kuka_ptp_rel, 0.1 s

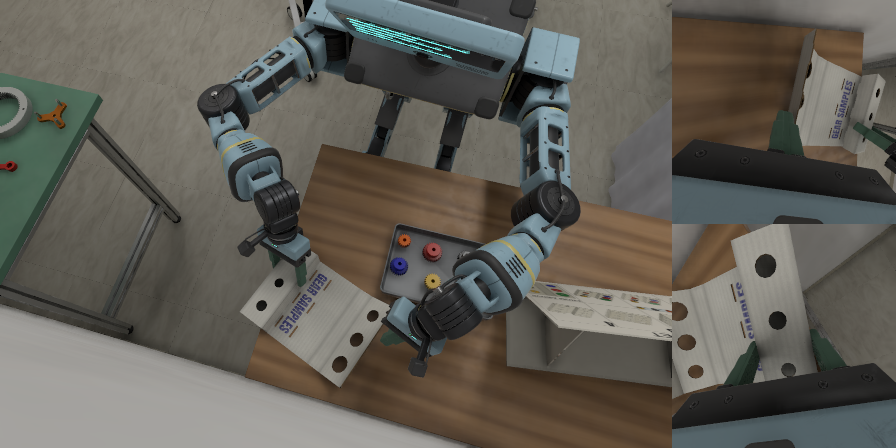R joints 128 34 -75 89 -106 82 73, 676 -153 813, 40 16 -90, -26 -93 -28, 67. L joints 134 15 -74 47 -86 81 20, 748 98 864, 24 -39 -89, -26 -91 33, 0. Torso joints 197. Base. Camera 887 71 1792, -34 -16 -93, -34 94 -3

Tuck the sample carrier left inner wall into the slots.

R: PTP_REL {A1 0.00, A2 0.11, A3 0.03, A4 0.16, A5 0.01, A6 0.01, A7 0.05}
R: GRIP(56.6)
L: PTP_REL {A1 -2.28, A2 1.16, A3 0.87, A4 1.77, A5 0.76, A6 -2.03, A7 0.11}
L: GRIP(0.2)
